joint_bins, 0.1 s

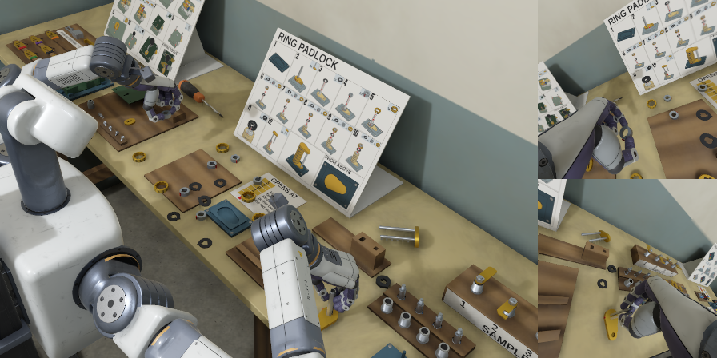R joints 130 86 -109 141 71 -97 80, 395 -353 72, 0 0 -100, 87 -50 0, 5, tips 15 37 123, 21 58 125, 4 55 125, -12 52 122, -28 54 110. L joints 80 70 -48 132 76 -95 68, 450 261 119, 3 -15 -99, -99 -17 0, 9, tips 18 -30 107, 18 -63 108, 6 -45 63, -10 -43 56, -22 -42 51. Torso joints 514. Base. Camera -173 -817 952, 51 57 -64, 76 -65 1

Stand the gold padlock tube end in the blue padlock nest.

130 124 131 127 133 126 129 0 128 128 128 128 128 128 128 128 128 128 128 128 128 128 128 128 128 128 128 128 128 128 0 128 128 128 128 128 128 128 128 128 128 128 128 128 128 128 128 128 128 128
